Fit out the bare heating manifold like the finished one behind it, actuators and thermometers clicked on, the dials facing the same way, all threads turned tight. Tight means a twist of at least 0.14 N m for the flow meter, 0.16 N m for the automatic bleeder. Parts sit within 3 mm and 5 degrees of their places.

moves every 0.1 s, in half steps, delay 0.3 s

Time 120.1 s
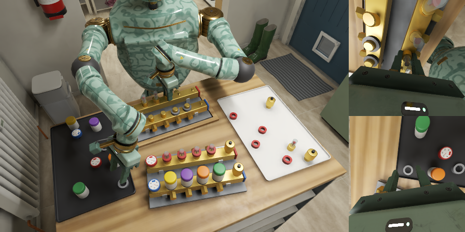C551 R449673326470592473434500575046e422626399 L489679415501600500457500590024e557643413

L497498499500550500500
L498498501500550500500e499504498
L498498501500538500500
L500498500498526501500e500494500
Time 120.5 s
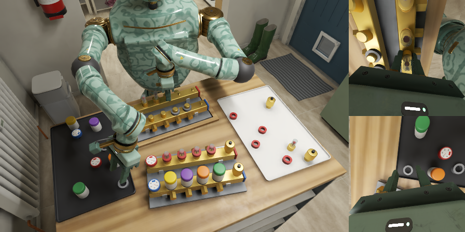C551 R449673327470592473434500575046e422626399 L488679415501600500488500599024e557643413

L500500500500500500500e500500500
hold
hold
R500500500
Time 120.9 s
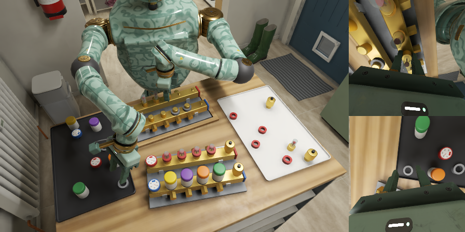C551 R449673326470592473434500575046e422626399 L488679415501600500519500598024e557644413

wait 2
L500500500500504500500
L500500500500512500500
L500500500500514500500
hold
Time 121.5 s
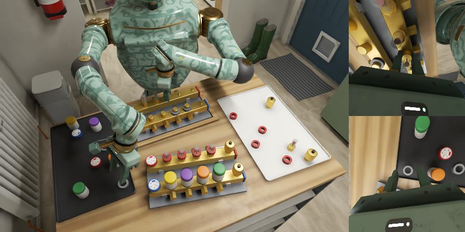C551 R449674326470592473434500575046e422626399 L488679415501600500517500599024e556644413

Le502490499
hold
hold
R500516500 L501498502499500498500
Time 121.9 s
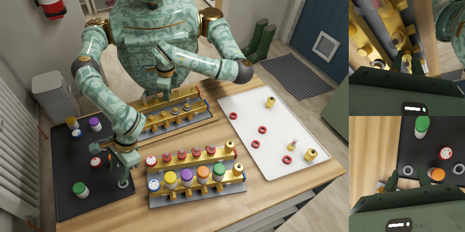C551 R449674326470592473434500575046e422626399 L488679415501600500523499597024e556645413

R502536499 L501498502499498498511
R503554501
R504560500
R503552501
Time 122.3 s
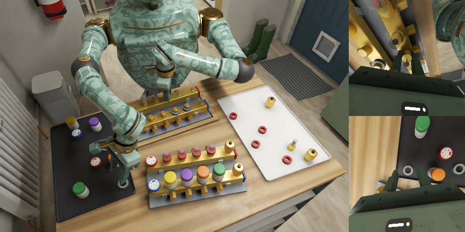C551 R449675326470592473434500575046e422627399 L488679415501600500523500597024e557643413

R501538502
R499520503
R500510500
hold
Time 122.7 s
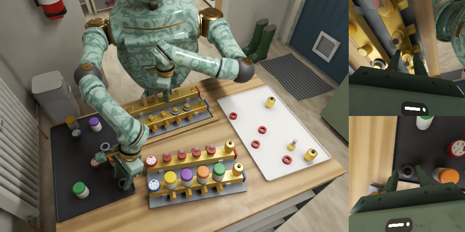C551 R449687326470592474434500575046e422633398 L488679415501600500523500597035e557643413

R501500502
hold
R498498501500500500460
R498498501500500500460
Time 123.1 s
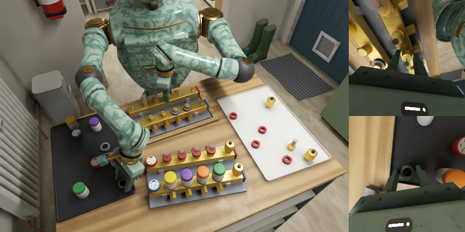C551 R449690326470592474434500575046e422635398 L488679415501600500523500597035e557643413

R501500502500500500460
R501500502500500500490
R501500502500500500490
R501500502500500500490
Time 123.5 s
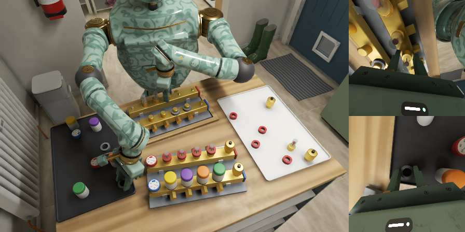C551 R449690326470592474434500575034e422635398 L488679415501600500523500597035e557643413

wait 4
L499480503
L499458503
L500430500
R498496501 L505412497500496500500
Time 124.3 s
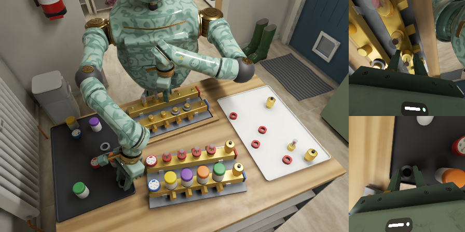C551 R449690326470592474434500575033e422635398 L488679415501600500523500597035e557643413

R498482501 L527408487500478500500e530404521
R502462504 L554418474500458500500e555408536
R512442521500496500500 L586448462500434500500e580440546
R522432543500492500500 L605480450500416500500
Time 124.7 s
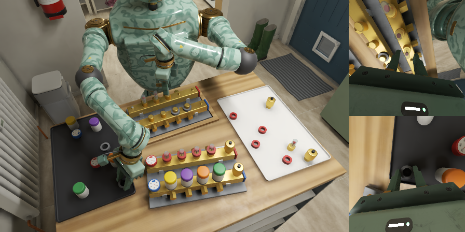C551 R449690326470592474434500575033e422635398 L488668415501600500522500597035e557630413

R534434568500490500500 L611500445500402500500
R545446590500488500500 L612508447500394500500
R552456601502484499500 L610514448500390500500
R555464607502482499500 L606518448499388498506
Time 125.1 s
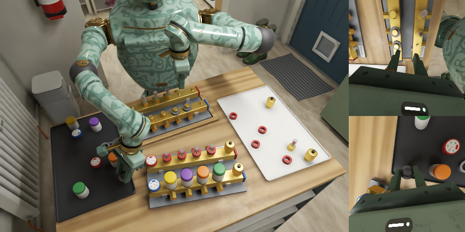C551 R452679330471592472432500573033e418628398 L505654407501600501477500597035e572617422

R555470607502482499500 L600520450501388497500
R555474607502482499500 L598520454501388497500
R556478609503482501500 L596520455499388498500
R556480609501482502500 L593520454499388498500
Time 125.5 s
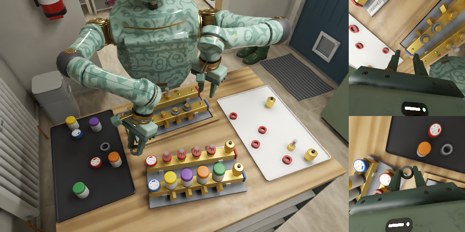C551 R461670347474591469425501566033e412619400 L525656397500600501420499560035e587616433

R553484603500484500500 L593522454499386498500
R549490594502488499500 L595522453499386498500
R540502576502492499500 L600524450499388498500
R530512554502494499500 L604526449501388497500
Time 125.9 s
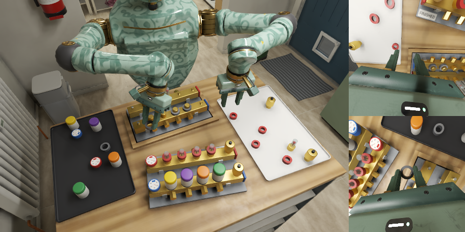C551 R474665372478591466416500554033e414613402 L548661386499600502404500472041e593616440

R515520531 L607528445501390497500e493500490
R503520512 L607528445499394498500e486504480
R501514502 L606526448498406496500e481508474
R500506500 L597528452500422496500
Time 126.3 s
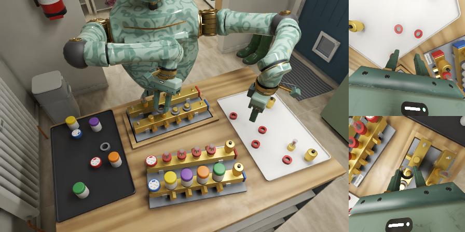C551 R482665387481591464413500549033e421612402 L566665377498600502446500416041e595617442

L579526461501440497500
L561522469499458498500
L539516479498474496500
L523514487498486496500
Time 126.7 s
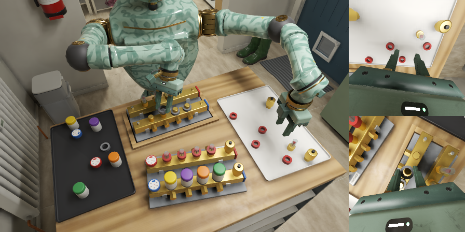C551 R483668389481592465412500548033e422614402 L589671366498600501517502401041e591619436

L508510494499494498500
L503504496
hold
hold
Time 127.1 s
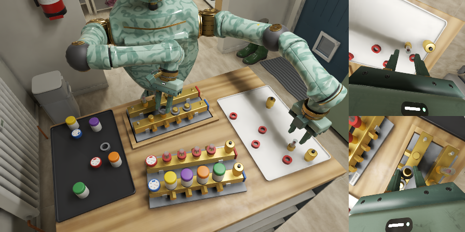C551 R483668389481592465412500548033e422614402 L601675360499600501545501411041e586623430

hold
R501504502
R499510503
R498514501498500501500
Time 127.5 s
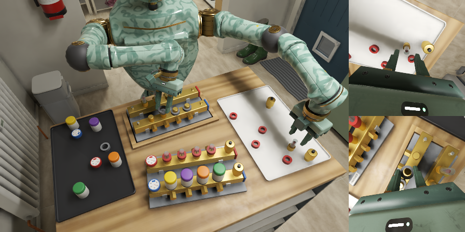C551 R483668389481592465412500548033e422614402 L601676360499600501545501411041e585623430

R498514501
R501516502e502520495
R501518502e502520495
R498520501
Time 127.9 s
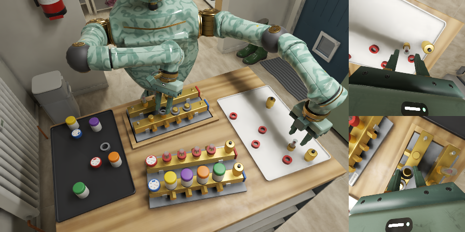C551 R483670389481591464412500548033e422615401 L601676360499600501545501411041e585623430

R498518501
R501512502
R501506502
hold
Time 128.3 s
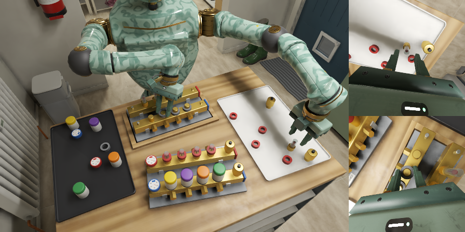C551 R483674389480591464412500548033e422618400 L601676360499600501545501411041e585623430

R498500501
hold
hold
R501500502500500500513 L499518503500492500500
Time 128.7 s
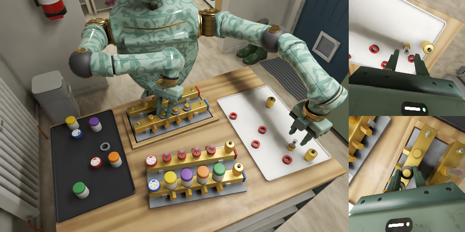C551 R483676389481591464412500548033e422620400 L601676360499600501545501411041e585623430

L499538503500484500500
L501554502500478500500
L499558503500476500500
L499550503500482500500
L499536503
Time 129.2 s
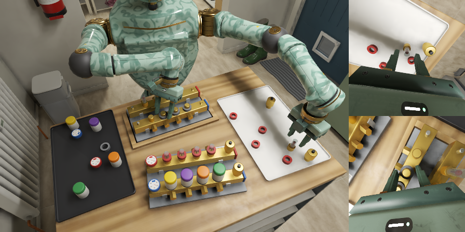C551 R483676389481591464412500548046e422620400 L601680360500600501550501414041e586625430

L500520500
L498512501
L498504501
hold
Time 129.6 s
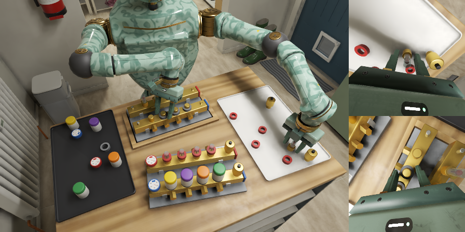C551 R483676389481591464412500548046e422620400 L601690360499600501560501420041e587629430

hold
L501498502500500500460
hold
hold
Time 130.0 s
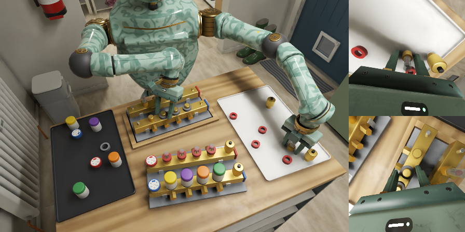C551 R483676389481591464412500548046e422620400 L601692360499600501560501420041e587630430

hold
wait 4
R498482501 L489484505500496500500e503482507
R498462501502498499500 L476470514500492500500
R490440498509492496500 L454462529500486500500
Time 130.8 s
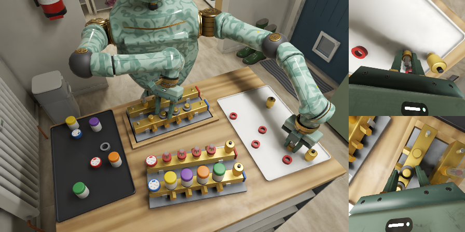C551 R483676389481591464412500548046e422620400 L601692360499600501560501420024e587630430

R477432493516484492500 L434462542500480500500
R450440479525472488500 L412462553500474500500
R425458467532462487500 L399464559501468502500
R406478460533454491500 L394468561502462504500
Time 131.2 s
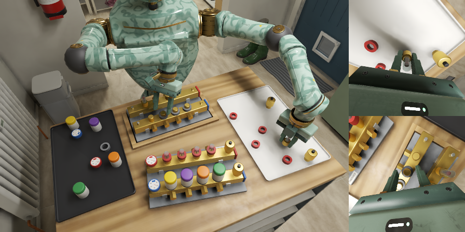C551 R482670389482593466411500546046e420616401 L596688363500600501565501424024e590625434

R403494458531448494506 L395470563504458503500
R403504458525444497500 L395472563503454501500
R403510458518444500500 L393474564501454502500
R402514456512446503500 L393476564501452502500e490474502
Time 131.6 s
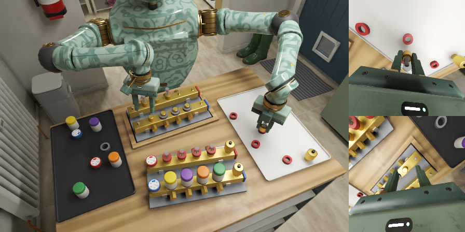C551 R468660383497599484402500521046e399615403 L576681374500600500580500440024e596617443

R403520453508446503500 L395476563503452501500e485474496
R408526455504452503500 L397478562503452501500
R418532462501460502500 L392478562501452502500
R438536472500470500500 L393478564501454502500
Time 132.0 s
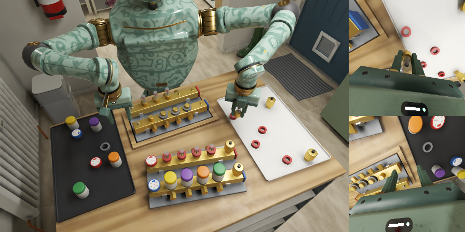C551 R445662372501600499403501477052e383617407 L552675389500600500597500475024e594609446

R457536480498480501500 L393478564501456502500e450458479
R477530489498488501500 L395480563501458502500
R491522495 L394482561501462502500
R498512501500498500500 L399484559501468502500e430458478
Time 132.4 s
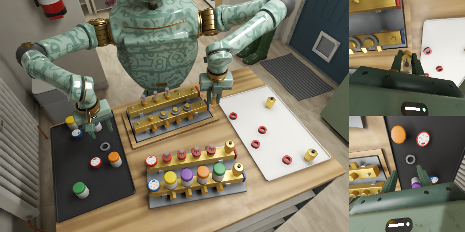C551 R430669365501600501412502453052e375619411 L533671400500600501600500504024e587599444

L408490554501474502500e435474475
L426498544501480502500e443482478
L445508533501486502500
L469518519
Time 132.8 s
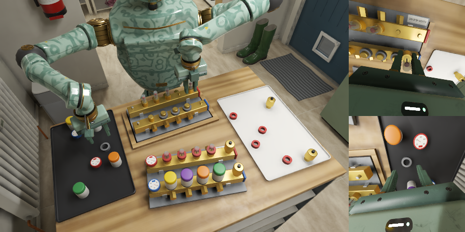C551 R427674364501600500414501448052e373622411 L509667414501600501594499534024e574590439

L488524508501498502500
R500500500 L498522501
R500500500 L500514500
L498508501
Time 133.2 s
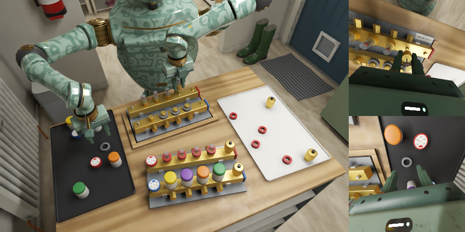C551 R427674364501600500414501448052e373622411 L500670419501600501591499542024e564587436

hold
hold
hold
hold
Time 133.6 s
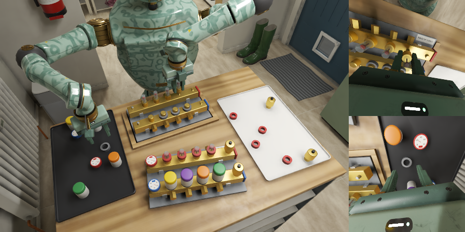C551 R427674364501600500414501448052e373622411 L499673419500600501591499542024e563589434

L502504504
L504510505
L504516505497502499500
L501518502
L499514503500500500500
L499510503
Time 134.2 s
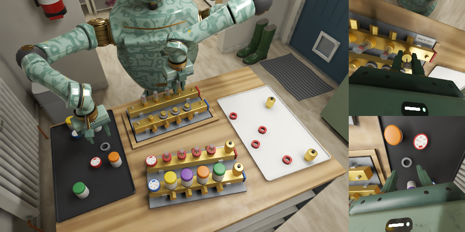C551 R427674364501600500414501448052e373622411 L500674420500600501591499542024e563589433

L501506502
hold
hold
L501500502500550500500
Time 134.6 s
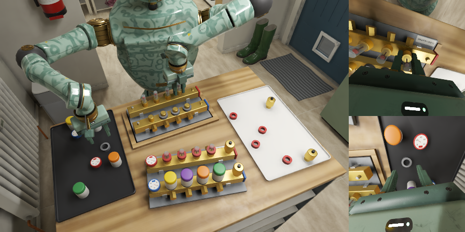C551 R427674363501600500414501448052e373622411 L500677420501600501591499541024e563590432

L501500502500598500500
L501500502500620500500
L501500502500622500500
L501500502500622500500
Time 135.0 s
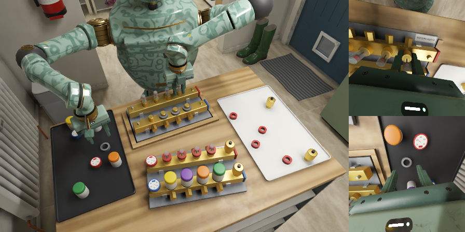C551 R427674363501600500414501448052e373622411 L500677420501600501598499519024e564592431

L501500502500622500500
L501500502500622500500
L501500502500622500500
L501500502500622500500
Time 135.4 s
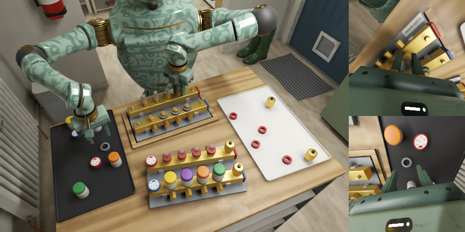C551 R427674363501600500414501448052e373622411 L500677420501600500583500445024e569603426

L501500502500622500500
L501500502500620500500e504556485
L501500502500620500500
L500500500500620500500
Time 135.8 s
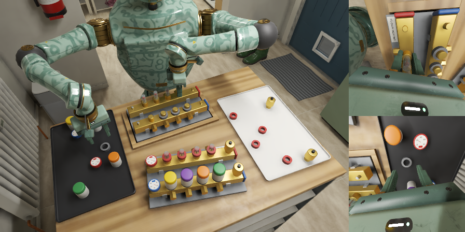C551 R427674363501600500414501448052e373622411 L500677420500600501498501400024e571614423

L500500500500622500500
L498500501500622500500e495556489
L498500501500622500500
L499500503500622500500
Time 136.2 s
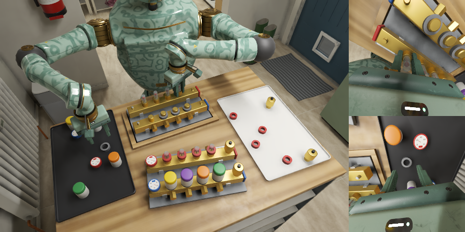C551 R427674363501600500414501448052e373622411 L500678419501600501429501430024e571625420

L499500503500620500500e490554494
L499500503500620500500
L498500501500622500500e492530497
L498500501500622500500e497508499
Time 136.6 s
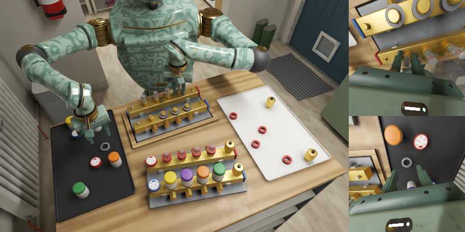C551 R427674363501600500414501448052e373622411 L500678419501600500403501523024e570635418

L498500501500612500514e500504500
L498500501500572500500
L500500500500528500500
hold
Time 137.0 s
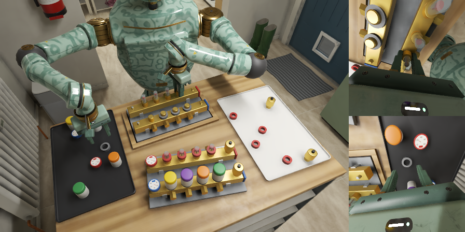C551 R427674364501600500414501448052e373622411 L500678419501600500456501590024e568642417

hold
L499500503
L499498503500492500500
L502498504500450500500
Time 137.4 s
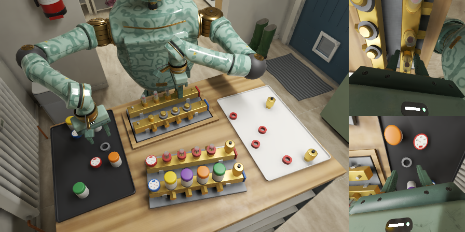C551 R427674363501600500414501448052e373622411 L500678419501600500476500597038e568643417

L504496503500406500500
L501496502498384501500
L498498501498380501500e512450506
L500498500500378500500
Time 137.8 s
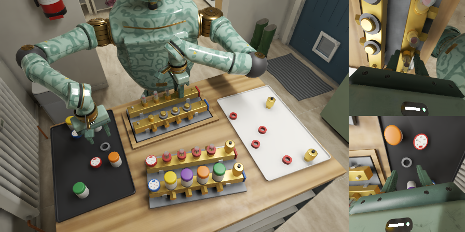C551 R427674363501600500414501448052e373622411 L500678419501600500453500588038e568641417

L501498502501378502500
L501498502500378500500
L499498503500380500500e500454509
L498498501500380500500
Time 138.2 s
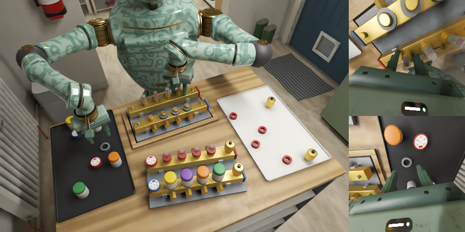C551 R427674363501600500414501448052e373622411 L500677419501600500402501520038e571630419

L500500500500378500500
L501500502500380500500
L499498503498380501500
L500498500498378501500
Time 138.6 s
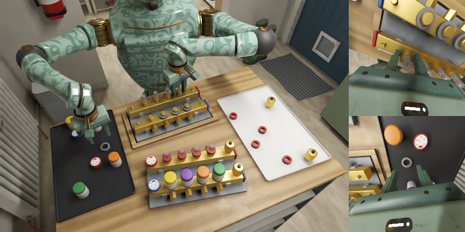C551 R427674363501600500414501448052e373622411 L500677420501600501423501436038e571619421

L500498500500378500500
L500498500501380502500
L501498502500380500500
L501498502500378500500
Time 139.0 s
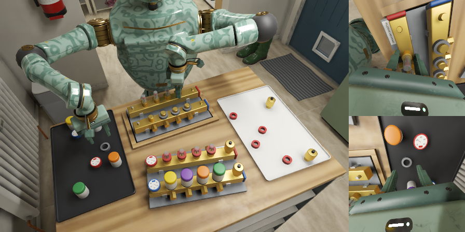C551 R427674364501600500414501448052e373622411 L500678420501600500490500401038e570608424

L500498500500378500500
L500498500500380500500
L501500502500380500500
L501500502498380501500e481466520
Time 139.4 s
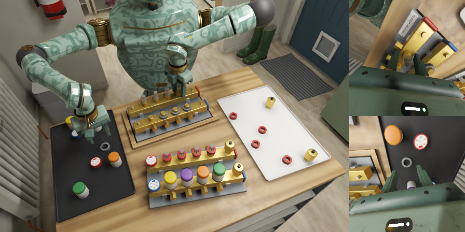C551 R427674364501600500414501448052e373622411 L500677420501600500578500438038e566597429

L501498502498386501462e496490506
L501498502501428502500
L500498500501474502500
L500498500500496500500
